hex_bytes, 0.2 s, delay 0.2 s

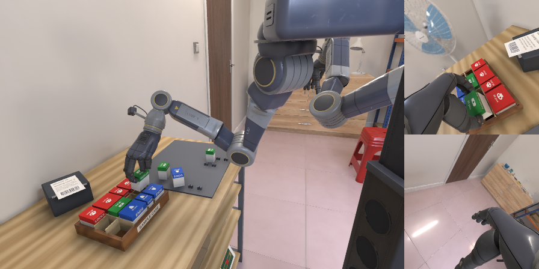R 464 201 972, 0 100 0, 2 0 100, 96, tips 15 -12 123, 21 106 124, 4 106 125, -13 107 122, -28 104 102. L -218 369 620, -11 99 4, 40 1 92, 47, tips 16 -14 124, 24 -77 126, 6 -76 125, -10 -42 56, -22 -41 51. Base. Camera 1259, -2 37 93, 100 5 0

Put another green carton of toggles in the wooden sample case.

8008008008008008000008008008008008008008008008008008008008008008007FC7FC83A800800800A9C800800800800800800800800800800800800800800800800800800
